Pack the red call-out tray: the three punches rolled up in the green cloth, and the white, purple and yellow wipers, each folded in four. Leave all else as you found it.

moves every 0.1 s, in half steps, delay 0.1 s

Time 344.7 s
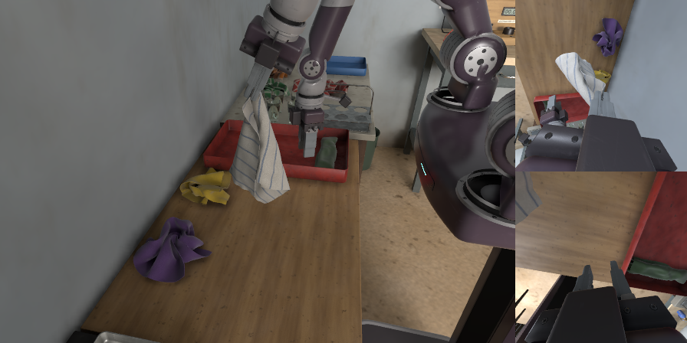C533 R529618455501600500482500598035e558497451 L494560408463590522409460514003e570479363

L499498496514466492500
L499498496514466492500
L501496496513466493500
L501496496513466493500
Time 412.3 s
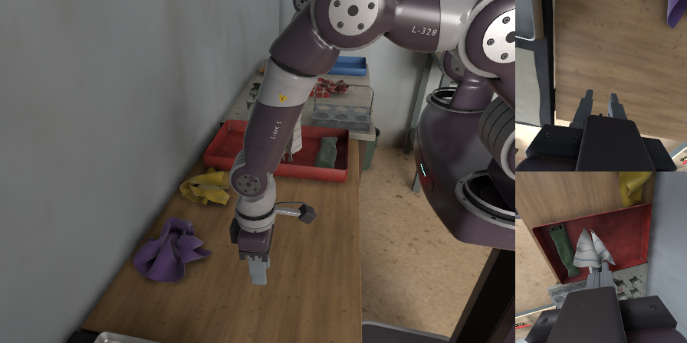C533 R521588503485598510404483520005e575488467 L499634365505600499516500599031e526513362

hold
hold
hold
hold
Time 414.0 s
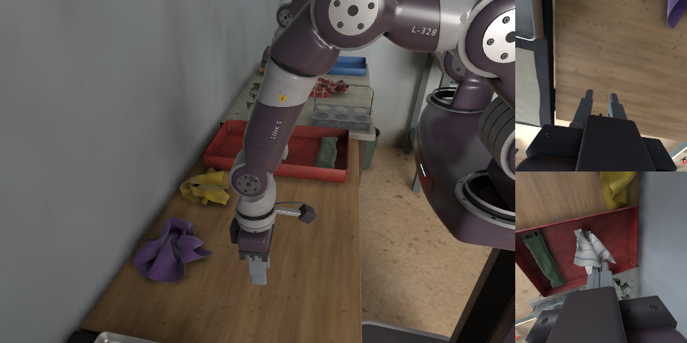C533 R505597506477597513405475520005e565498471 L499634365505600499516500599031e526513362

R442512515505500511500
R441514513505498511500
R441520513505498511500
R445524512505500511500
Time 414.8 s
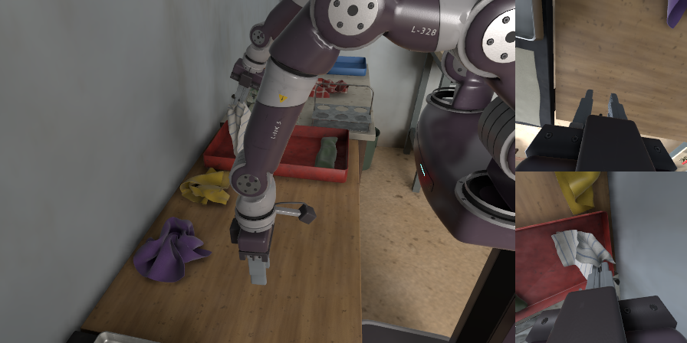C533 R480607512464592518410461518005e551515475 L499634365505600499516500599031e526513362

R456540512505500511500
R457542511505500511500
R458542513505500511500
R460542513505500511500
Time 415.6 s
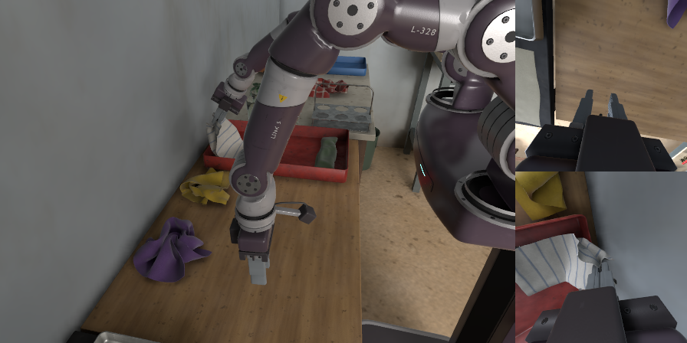C533 R461625517454586523415450516005e542540478 L499634365505600499516500599031e526513361

R494504502
hold
hold
hold
hold
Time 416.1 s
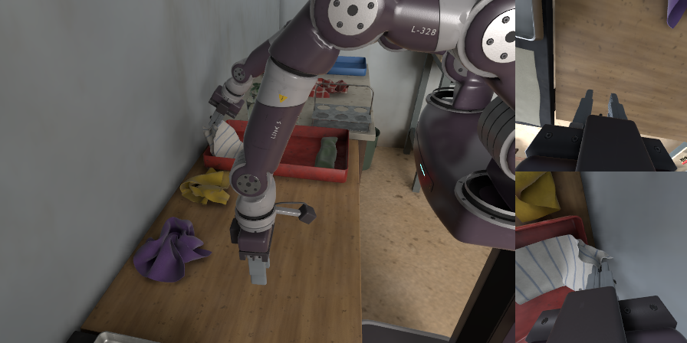C533 R459627518452584524416448515005e542544478 L499634365505600499516500599031e526513361

hold
R508498498
R514500498499500498500
R524500498499500496500
R532504496498500494500
R538506494498500492500
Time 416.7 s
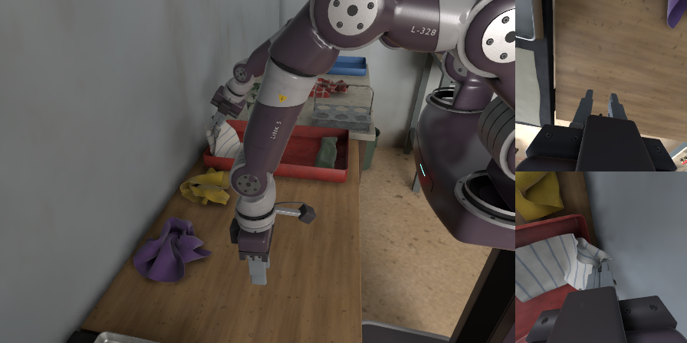C533 R462628517453585523415449516005e542541478 L499634365505600499516500599031e526513362

R542508495498500492500
R544512495498500492500
R544516493497500490500
R540518494497500490500
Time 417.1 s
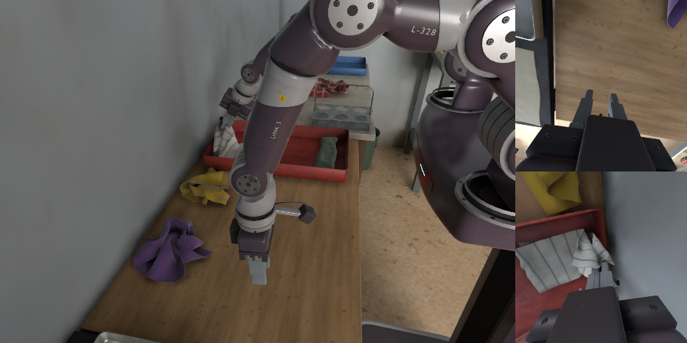C533 R470630516457588522413454516005e544537479 L499634365505600499516500599031e526513362

R540522494498500492500
R538522494498500492500
R538522494496500493500
R538524494496500493500
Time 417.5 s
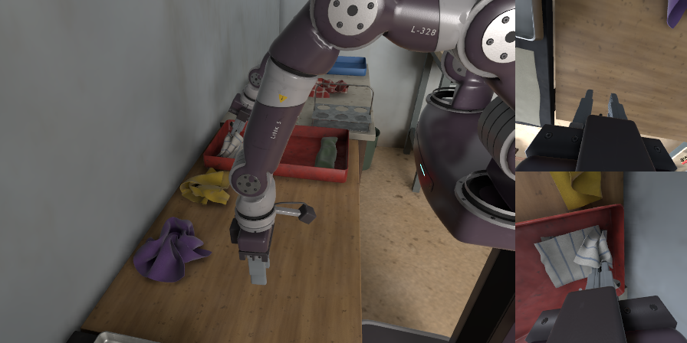C533 R477634515462590521411458517005e545535479 L499634365505600499516500599031e526513362

R538524494498500494500
R535528493498500492500
R533528493496500493500
R533530493497500495500
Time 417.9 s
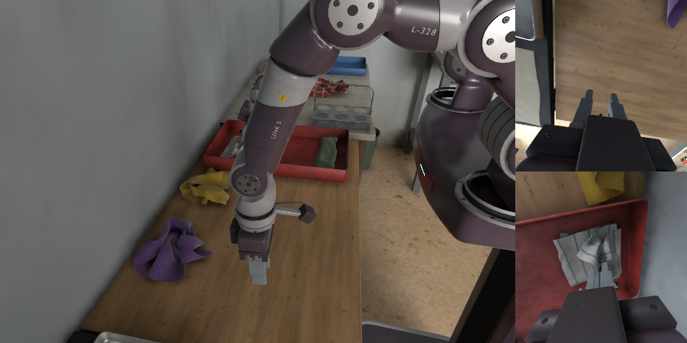C533 R486641514467593519408464518004e547536480 L499634365505600499516500599031e526513362

R531528494498500494500
R528526495498502494500
R523522494499502496500
R517516495499500496500
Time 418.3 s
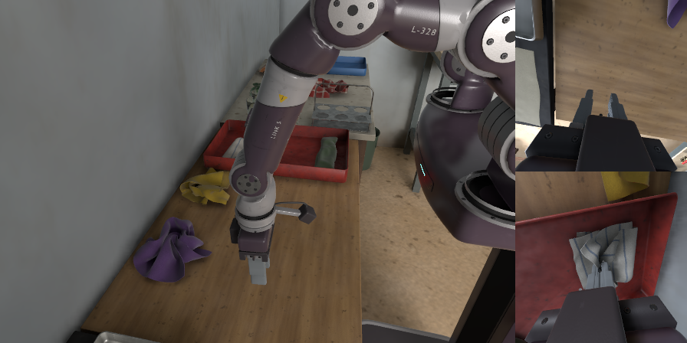C533 R492647513471594517407468519004e547539481 L499634365505600499516500599031e526513362

R512508497
R508502498
R504500499
hold
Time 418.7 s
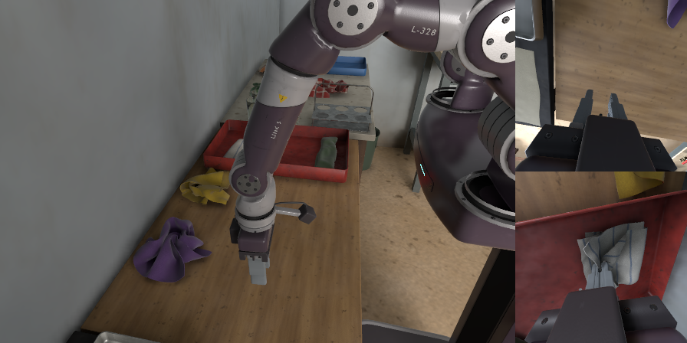C533 R495650512473595516406470519004e547540482 L499634365505600499516500599031e526513362

hold
R500494500500500500524
R500490500500500500540
R500488500500500500540
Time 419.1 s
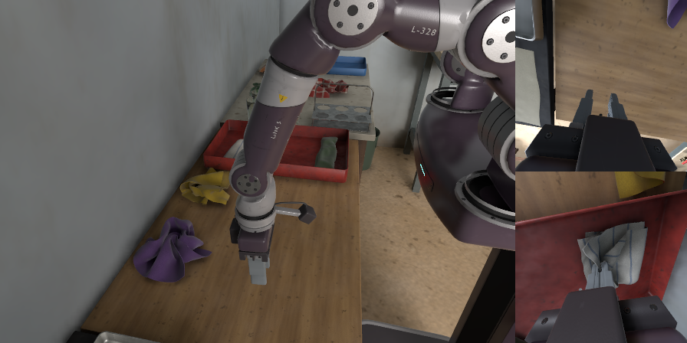C533 R495650512473595516406470519015e547540482 L499634365505600499516500599031e526513362

R499490498500500500511
hold
hold
R502498499
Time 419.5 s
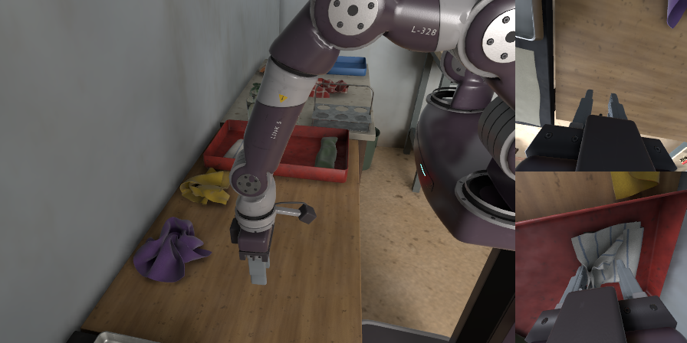C533 R494648513473595516406470519056e547539481 L499634365505600499516500599031e526513362

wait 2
R504492499
R504486499
R506478498
R508470498500500500497
R506462500
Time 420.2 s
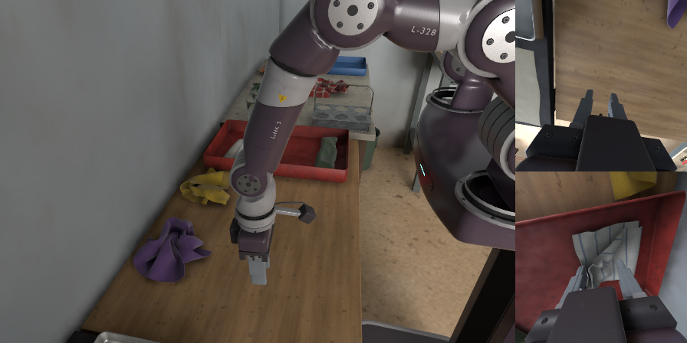C533 R495646512473595516406470519056e548536481 L499634365505600499516500599031e526513362

R505458503500500500489
R501458510
R498466515499500498481
R496474524
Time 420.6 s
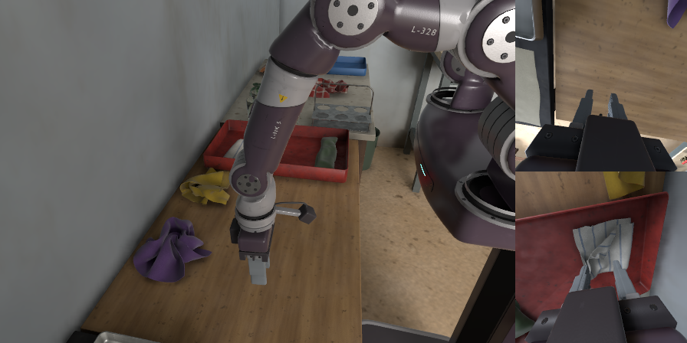C533 R495638514473595516406470519043e550530481 L499634365505600499516500599031e526513362

R493482529499500496484
R492488531
R493492529499500496494
R495494522
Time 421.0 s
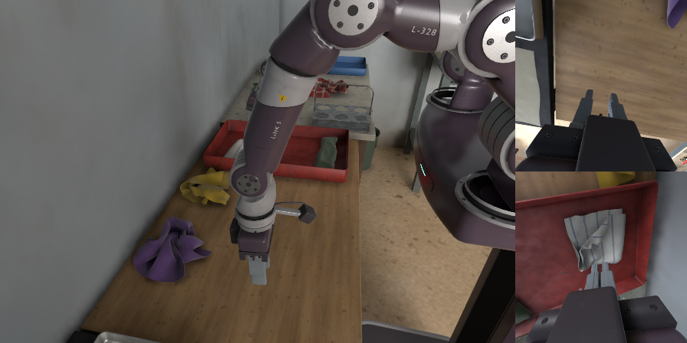C533 R494634519475596516406472519007e550530484 L499634365505600499516500599031e526513362

R497496513
R500496506
hold
hold
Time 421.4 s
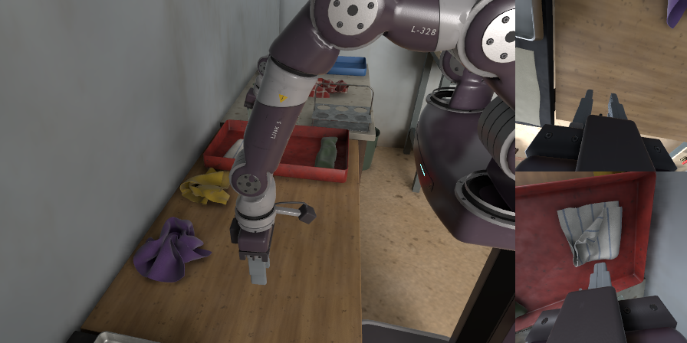C533 R493633523476596515405474519000e550532485 L499634365505600499516500599031e526513362

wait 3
R501498498
hold
R501498498
hold
hold
R505508495497502497500
R508520492497502495500
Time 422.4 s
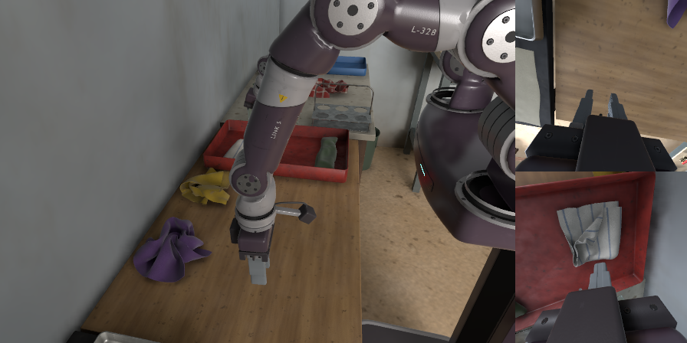C533 R493633523476596515405474519000e550532485 L499634365505600499516500599031e526513362

R510532491496500493500
R511538489494500491500
R513542486493500489500
R511540487494500491500
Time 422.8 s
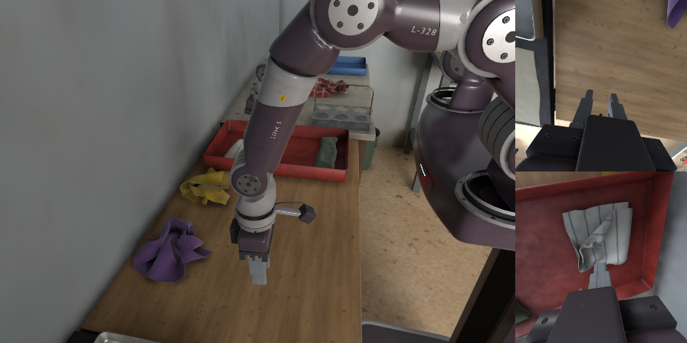C533 R494640521482598512404480521000e548537486 L499634365505600499516500599031e526513362

R508536492497500495500
R503528495497500497500
R501524496497500497500
R500522494
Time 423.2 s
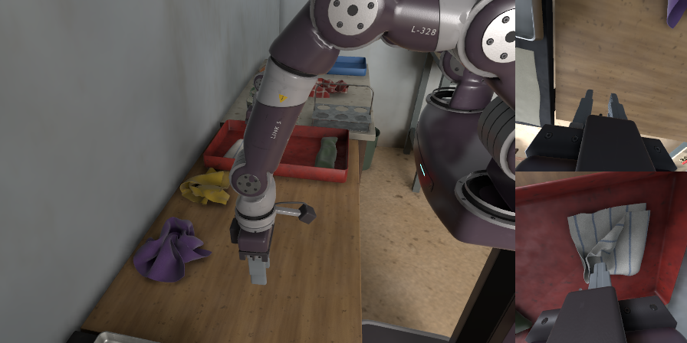C533 R496648519487599508403486521000e547545486 L499634365505600499516500599031e526513362

R501516489499500498500
R500508484
R498502478
R497500474
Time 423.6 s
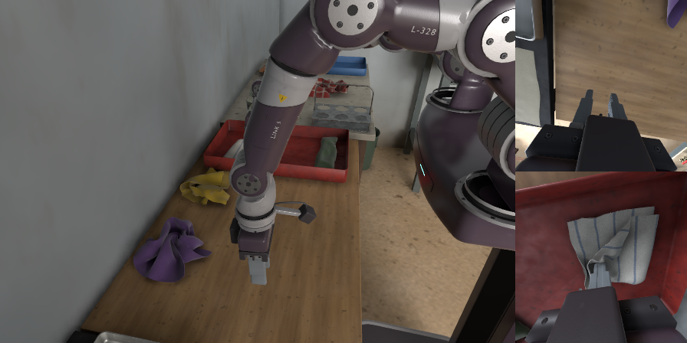C533 R495652517489599507403488522000e546549485 L499634365505600499516500599031e526513362

R497498474
R497498474
R499500473498500501500
R500500475
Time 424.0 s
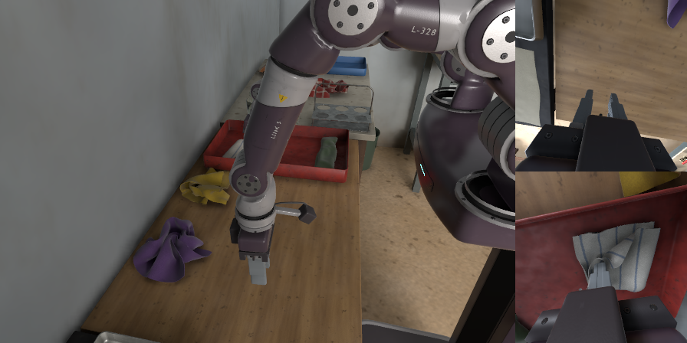C533 R494652512489599507403487522000e545547482 L499634365505600499516500599031e526513362

R500498475
R502498475
R504498474
R504496474
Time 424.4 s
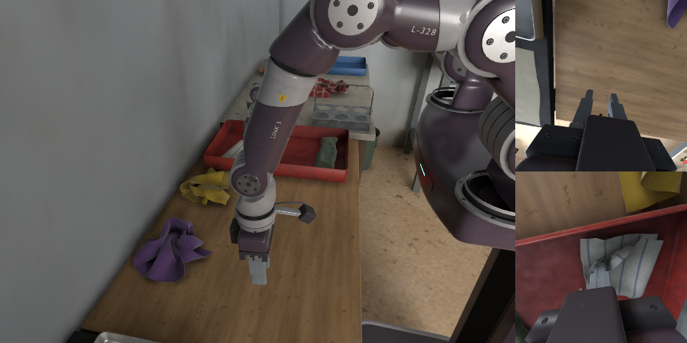C533 R494653507489599507403487522000e544546480 L499634365505600499516500599031e526513362

R504496474499500502500
R504498474
R504496476
R504496476
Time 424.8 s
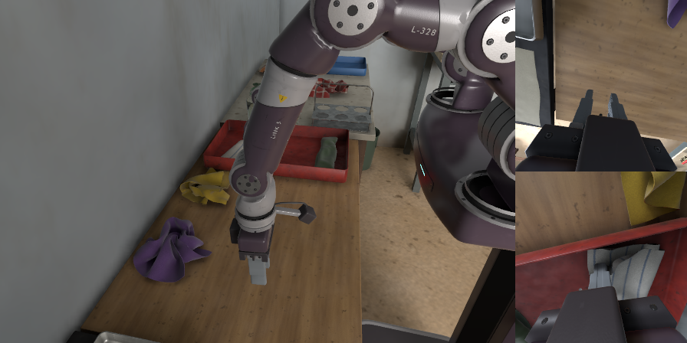C533 R494652502488599506403487522000e543543477 L499634365505600499516500599031e526513362

R505488480
R505480488
R507476496
R509472502
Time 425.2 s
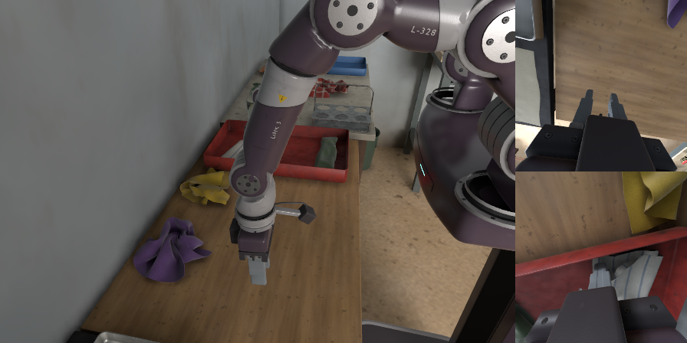C533 R495651498488599506403486522000e543540475 L499634365505600499516500599031e526513362

R511468518
R511464532502500499500
R511464541502500501500
R512464544502500501500
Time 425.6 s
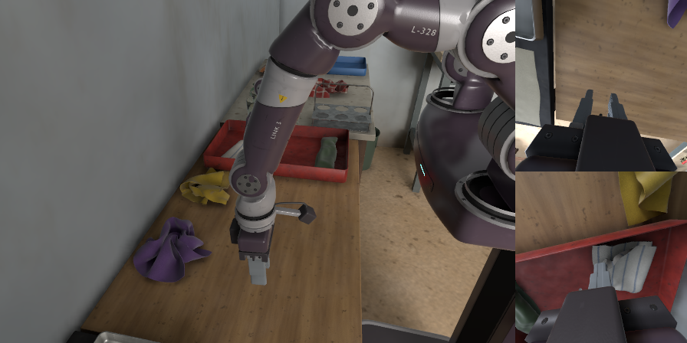C533 R496645500487599506403486522000e545534477 L499634365505600499516500599031e526513362

R510462545502500501500
R509464543502500501500
R507470535502500501500
R507478525
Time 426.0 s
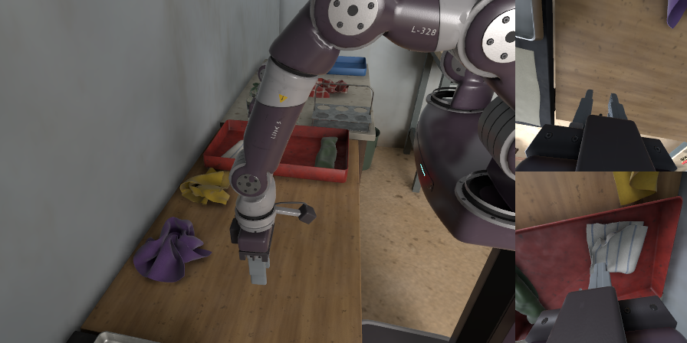C533 R499636511486599508404485521000e549530481 L499634365505600499516500599031e526513361

R506488513
R503494503
hold
hold
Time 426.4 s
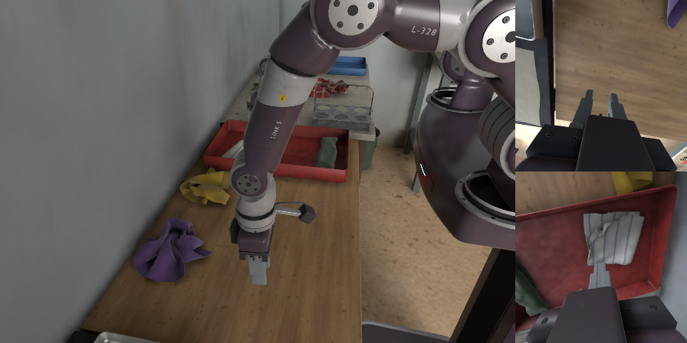C533 R499634515486599509404484521000e550528483 L499634365505600499516500599031e526513362

R497500497
R491504496502500501500
R482508494503500503500
R473510493502500506500
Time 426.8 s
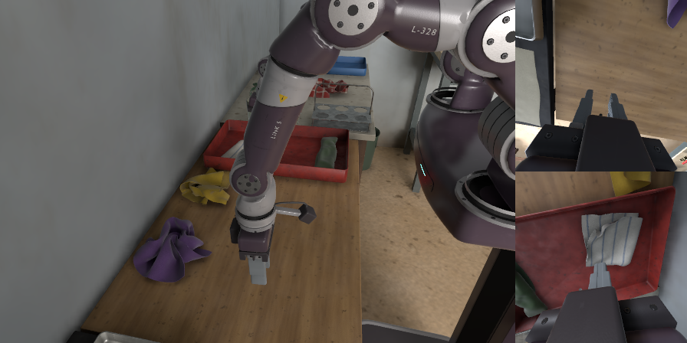C533 R498634514485598510404484521000e549529482 L499634365505600499516500599031e526513362

R466512490502500508500
R460516490502500508500
R458516490502500508500
R460516490504498507500
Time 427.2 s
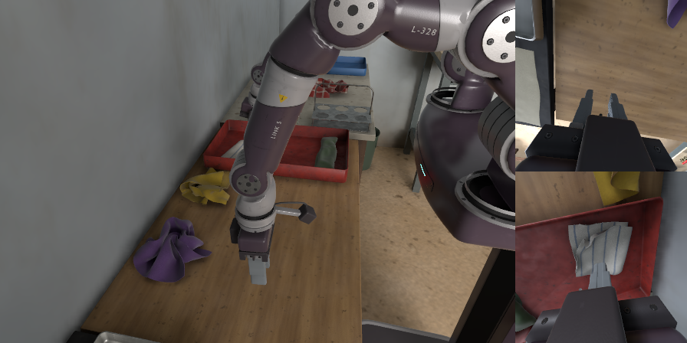C533 R491637513481598511404479521000e547534481 L499634365505600499516500599031e526513362

R464514489504498507500
R471510491502500508500
R480508493
R486504495501500504500
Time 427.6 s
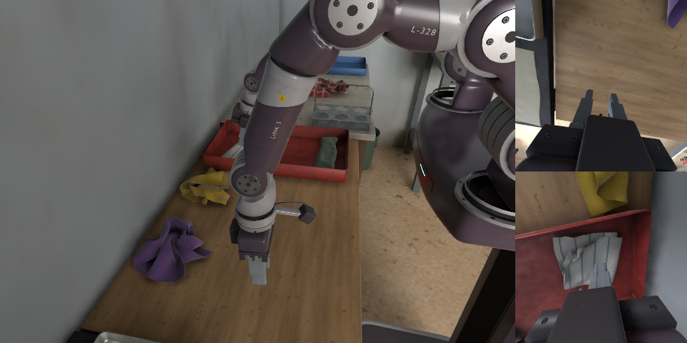C533 R482641511476596513405474520000e544541479 L499634365505600499516500599031e526513362

hold
hold
R502498499
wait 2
R503504497499500498500
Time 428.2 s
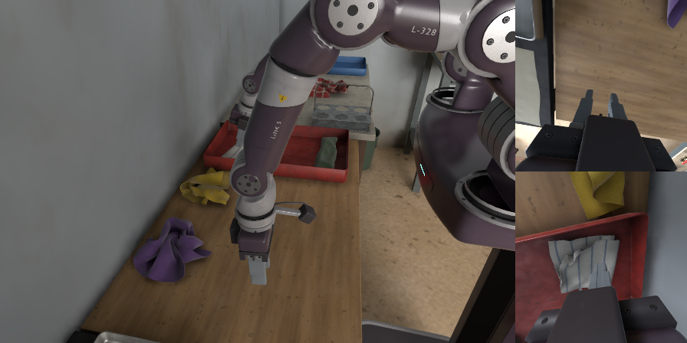C533 R481642510475596513406473520000e543542479 L499634365505600499516500599031e526513362

R507512494
R510522489497500497500
R511526487497500495500
R511526487496500493500
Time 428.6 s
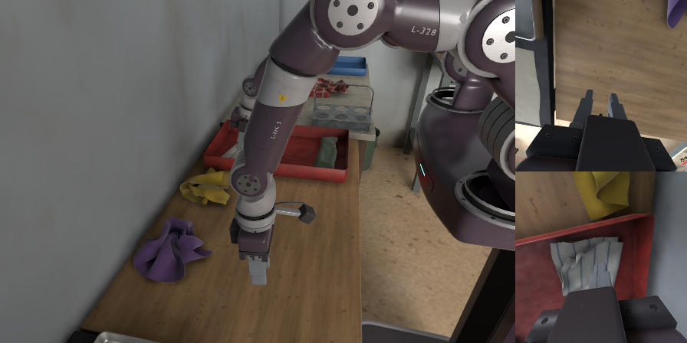C533 R481644510477596512405475520000e543545478 L499634365505600499516500599031e526513362

R513526486496500493500
R515518486497500495500
R515508486497500495500
R519504485497500495500
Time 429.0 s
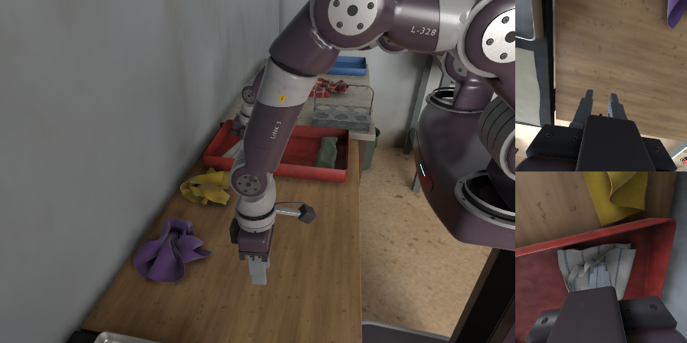C533 R484650507482598509404480521000e542549478 L499634365505600499516500599031e526513362

R518502483497500495500
R518500483497500495500
R518500483498498494500
R518500483498498494500
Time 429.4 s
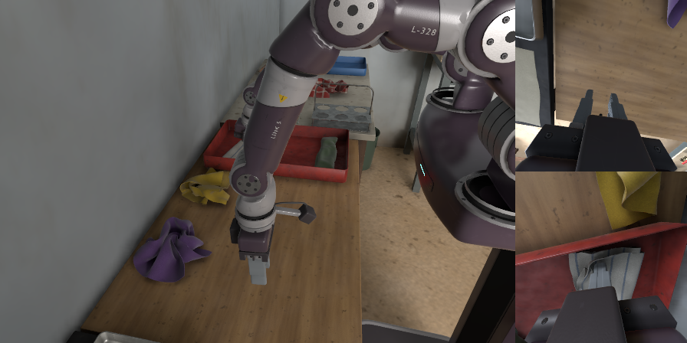C533 R487651504485599507404484521000e542547477 L499634365505600499516500599031e526513362

R518498483497500495500
R519498485497502495500
R521500484497500495500
R515498488
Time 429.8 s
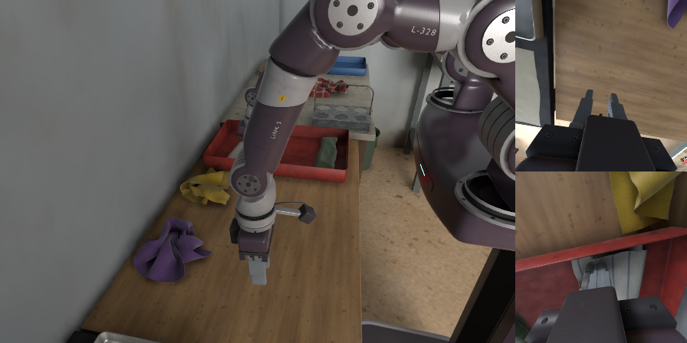C533 R491652500490599505403489521000e542545476 L499634365505600499516500599031e526513362

R510498491499500498500
R507498494499500498500
hold
hold
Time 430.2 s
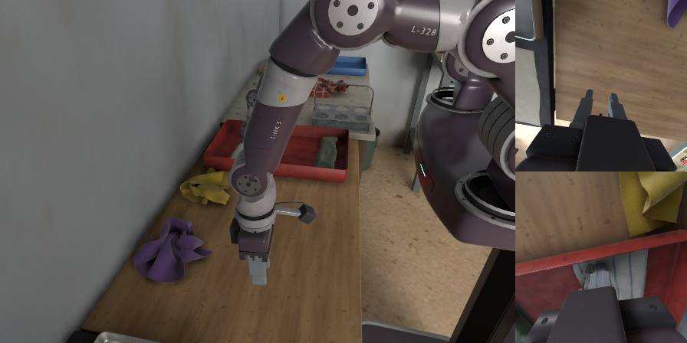C533 R493652498492600504403491521000e542544476 L499634365505600499516500599031e526513362

hold
R502500499
R502502499
R502502499
R502502499
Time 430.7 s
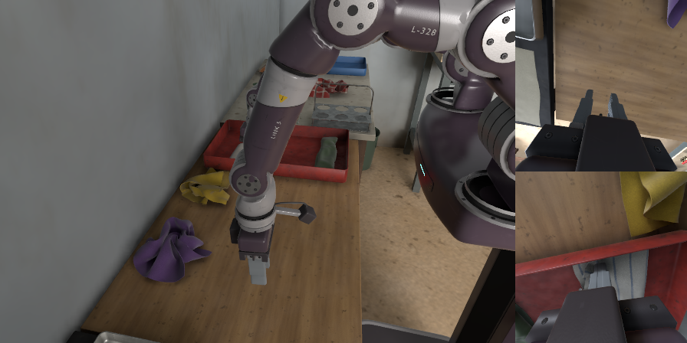C533 R493652498492600504403491521000e542545476 L499634365505600499516500599031e526513362

R502502499
R502502499
hold
R502500499
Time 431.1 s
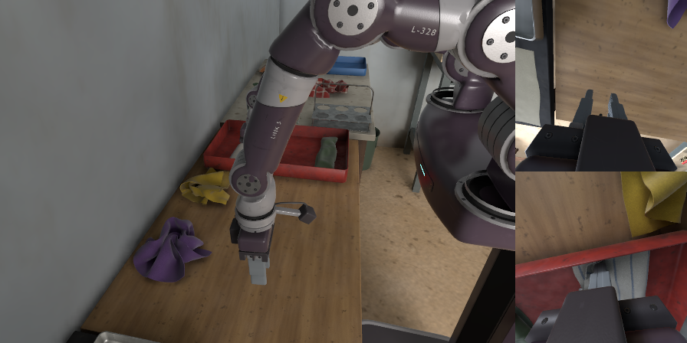C533 R493653498492600504403491521000e542545476 L499634365505600499516500599031e526513362

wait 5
R502500499
R500502500
R500502500
R502502499
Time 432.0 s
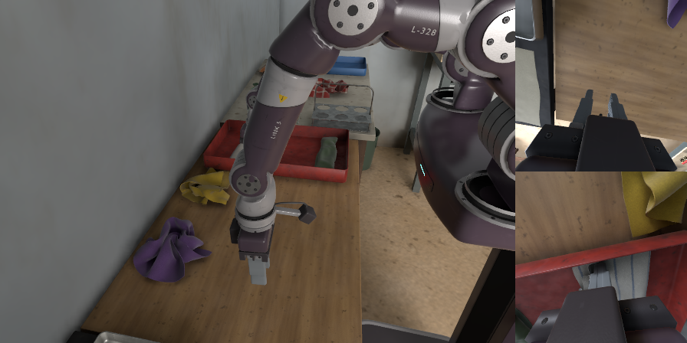C533 R493654498492600504403491521000e542546476 L499634365505600499516500599031e526513362

R502502499
R502502499
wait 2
R502496499
R502492499500500500514
